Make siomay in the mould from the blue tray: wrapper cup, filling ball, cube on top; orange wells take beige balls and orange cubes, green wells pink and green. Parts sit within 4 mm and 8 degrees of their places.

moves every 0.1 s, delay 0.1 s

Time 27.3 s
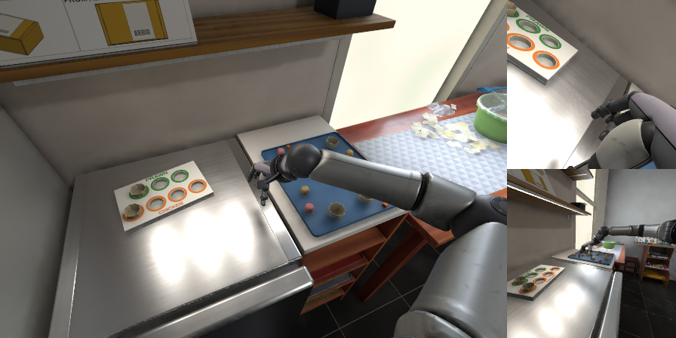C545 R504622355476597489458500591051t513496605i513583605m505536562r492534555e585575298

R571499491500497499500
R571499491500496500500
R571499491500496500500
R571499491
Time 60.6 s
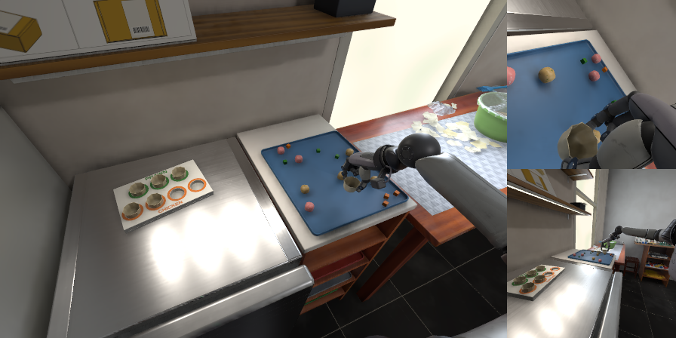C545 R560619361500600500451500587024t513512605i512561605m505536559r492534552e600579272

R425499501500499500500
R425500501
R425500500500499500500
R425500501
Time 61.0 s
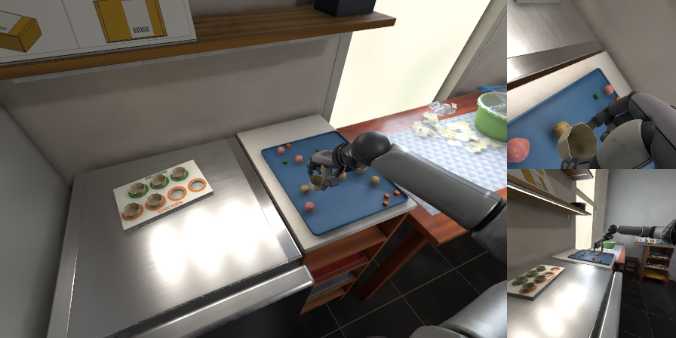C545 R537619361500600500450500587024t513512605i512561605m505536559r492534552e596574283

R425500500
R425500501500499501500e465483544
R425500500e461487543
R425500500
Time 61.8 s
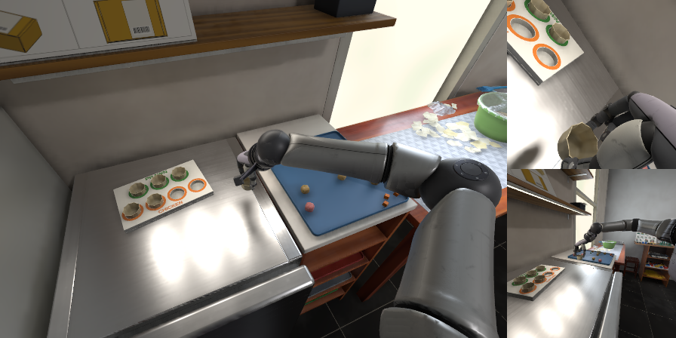C545 R492619362501600500449501586024t513512605i512561605m505536559r492534552e573565307

R425499500501499501500e439496525
R425500500e436500521
R425500500e434501516
R426503500500499500500e432503511
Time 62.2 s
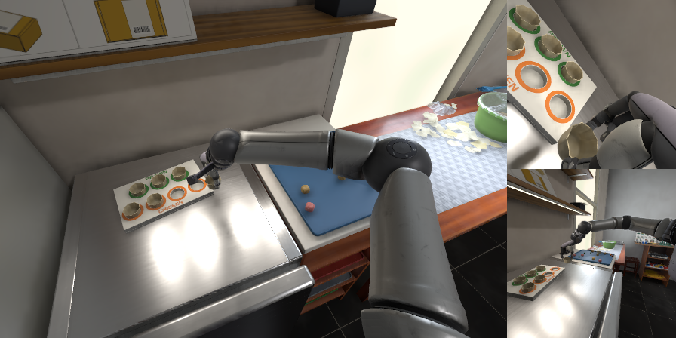C545 R466619363500600500448500585024t513512605i512561605m505536559r492534552e548563318

R431511500e433509507
R440522499500499500500
R458529499
R477530498
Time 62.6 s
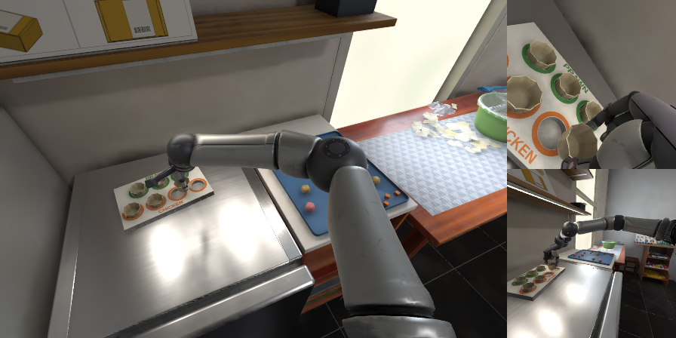C545 R448624363501600499447501585024t513512605i512561605m505536559r492534552e533565319

R491521498
R497511499
R499504499
hold
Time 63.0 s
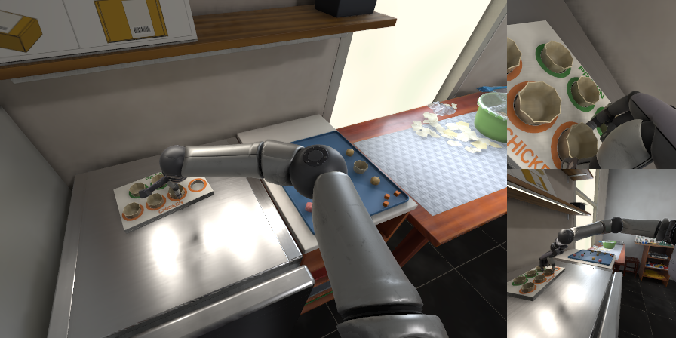C545 R444631363500600500447500585024t513512605i512561605m505536559r492534552e526569319

hold
hold
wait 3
R501499498
hold
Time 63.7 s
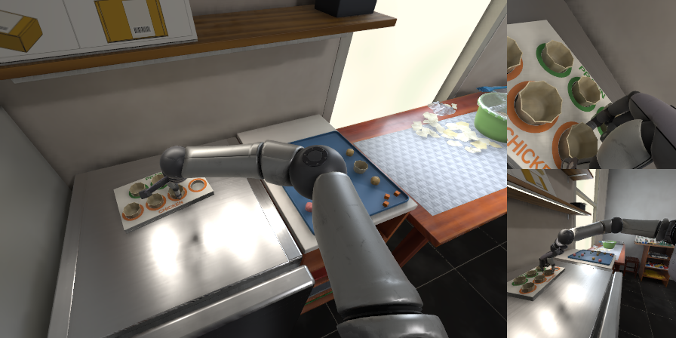C545 R444631363500600500447500585024t513512605i512561605m505536559r492534552e526569319

hold
R500499499
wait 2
Rt499502500i500498500
R499500499t500501500i500499500
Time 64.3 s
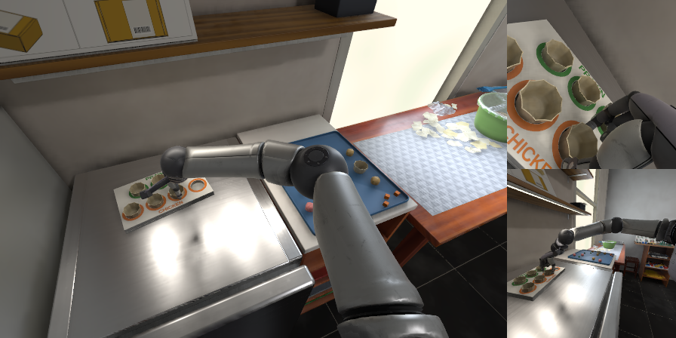C545 R444631363500600500447500585024t513512605i512561605m505536559r492534552e526569319

Rt500498500i500502500
R500498499t500497500i500503500
R502488499t500496500i500504500
R508478500t500492500i500510500m500500501r500500501
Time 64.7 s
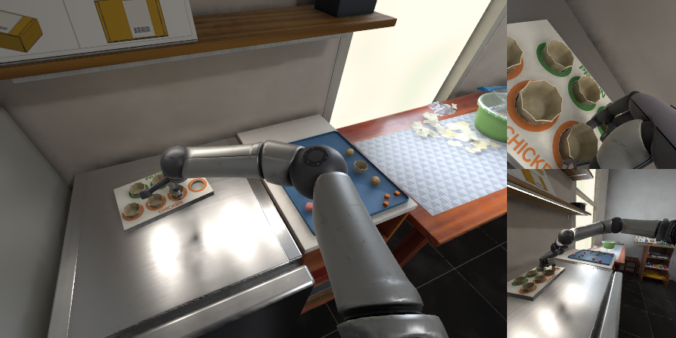C545 R444631363500600500447500585027t512510605i512563605m505536559r492534552e526569319

R524473503500501500500t500485500i500517500m500500502r500500502e527488500
R542475506500502500500i500517500m500500503r500500503e541489500
R558482510500504500500t500493499e553492498
R566490511500504500500e557495495
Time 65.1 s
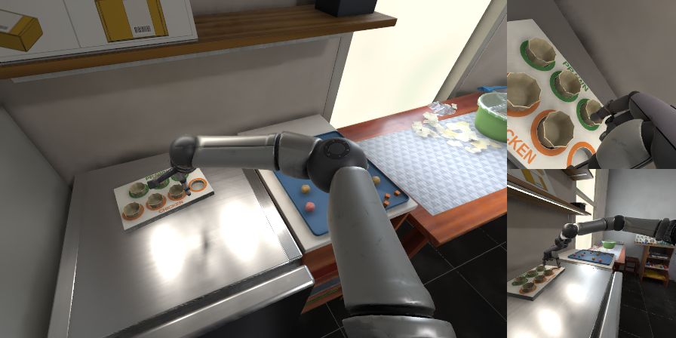C545 R452623364500600500448500586051t512495605i512582606m505536561r492534554e533565319

R569495512500505500500m500500501r500500501e559499491
R570497511500505500500
R570497512500505500500
R570498511500505499500
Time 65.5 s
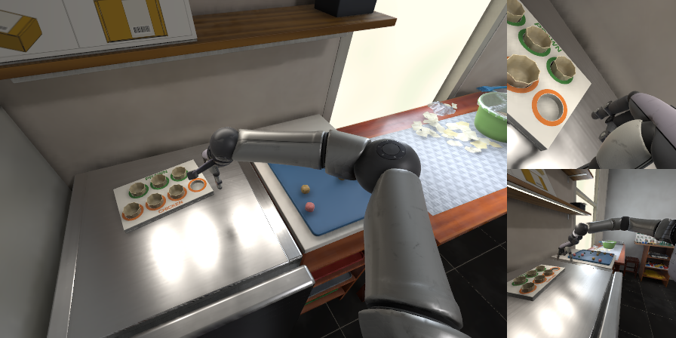C545 R474621369500600500453500588052t512495604i512583606m505536562r492534555e551564317

R570499511500504499500
R570498512500504500500e546507478
R571498512500505500500e544509476
R571498512500505500500
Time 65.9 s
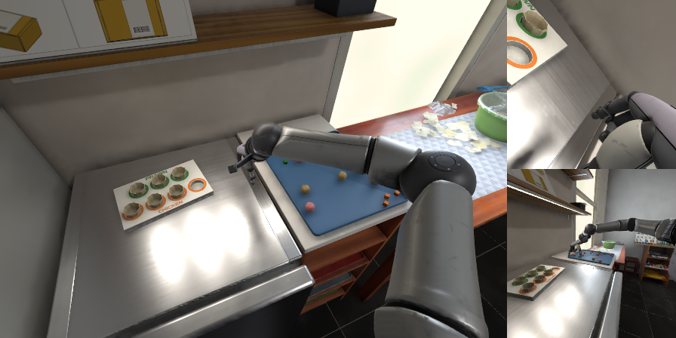C545 R497621373500600500457500590052t512495604i512583606m505536562r492534555e567565311

R571498511500505499500
R570498511500505499500
R570498512500505500500
R570498512500505500500
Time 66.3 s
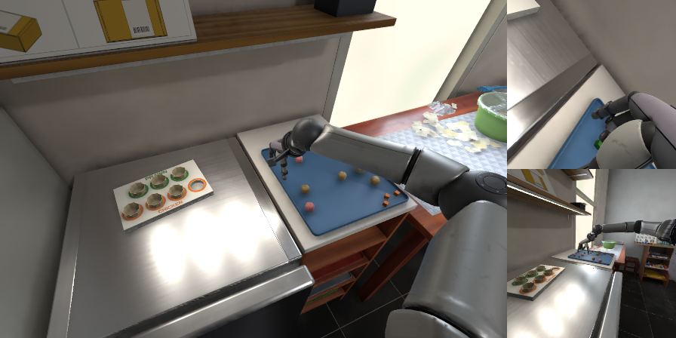C545 R520621377500600500462500593052t512495604i512583606m505536562r492534555e580568303

R571498512500505500500
R571499512500504500500
R571499512500504500500
R570498512500505499500
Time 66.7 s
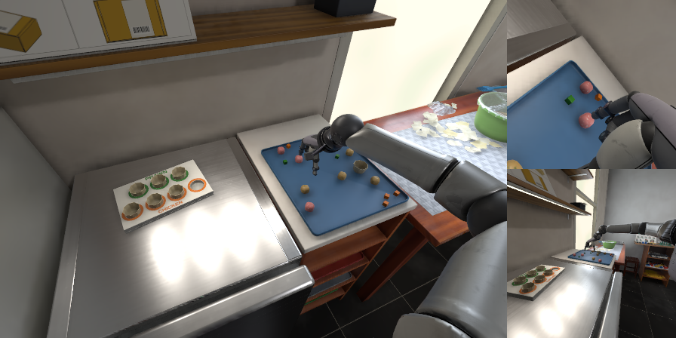C545 R542620381500600500467500594052t512495604i512583606m505536562r492534555e587570295

R570498512500505499500
R570498512500505499500
R570499512500505500500
R567501512501504500500
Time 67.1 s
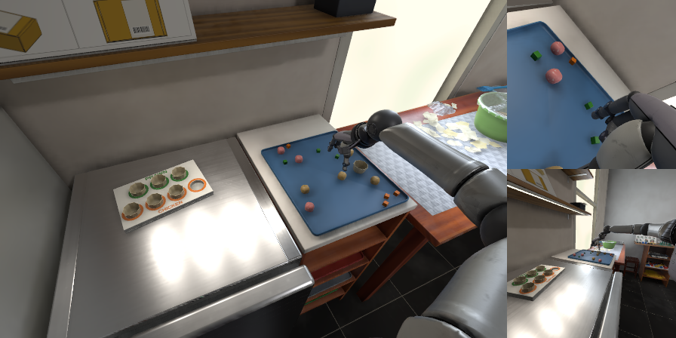C545 R568620386500600500473500596052t512495604i512583606m505536562r492534555e591571291

R558504510501503500500
R546506508
R528505504
R514502502
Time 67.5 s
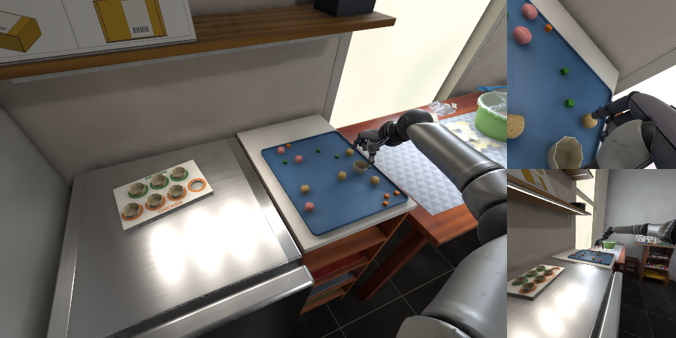C545 R583622389499600500475500597052t512495604i512583606m505536562r492534555e590571292

R505501500500501499500
hold
hold
hold
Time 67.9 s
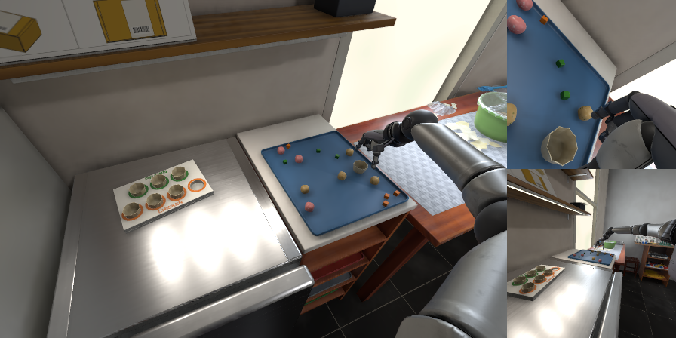C545 R586622389500600500476500597052t512495604i512583606m505536562r492534555e589572293

hold
hold
R498498499
hold
R498499499
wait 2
R498512498t500506501i500498500
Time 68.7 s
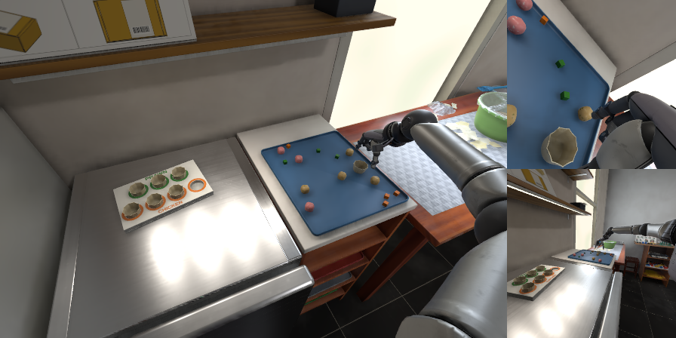C545 R585622389500600500476500597052t512495604i512583606m505536562r492534555e589571293

R497522497t500514501i500490500
R497526498t500513500
R498522498t500510500i500491500
R499514499t500509500i500491500
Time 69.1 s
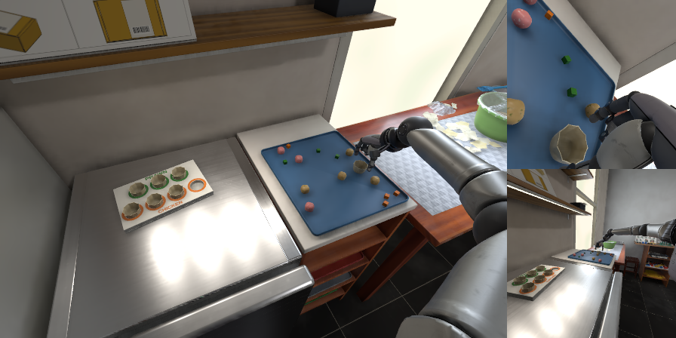C545 R585628389500600500476500597037t512506605i512575606m505536562r492534555e589572293

Rt500509500i500490500
R499502499t500502500i500491500
Rt500502500
Ri501495499
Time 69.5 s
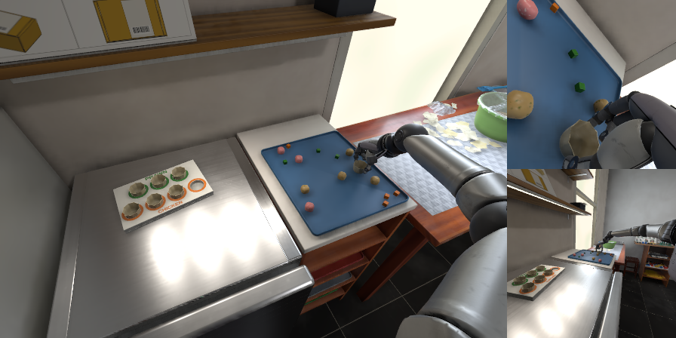C545 R585631388500600500476500597024t512514605i512566606m505536562r492534555e589573293

Ri501497499m500500498r500500498
Rt501505499i501495499
Rm500500498r500500498
Rm500500498r500500498
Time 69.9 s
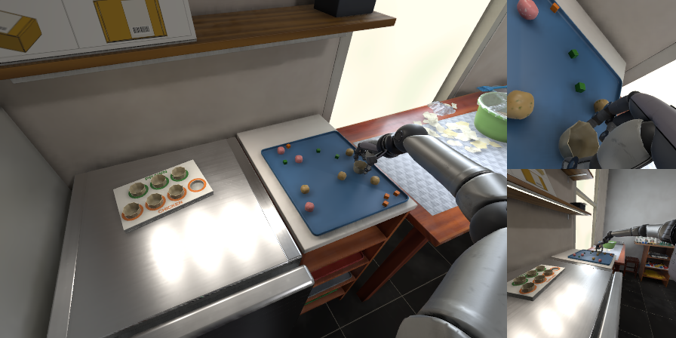C545 R585631388500600500476500597024t512513605i513564605m505536561r492534554e589573293

hold
hold
R498486499
R494474499
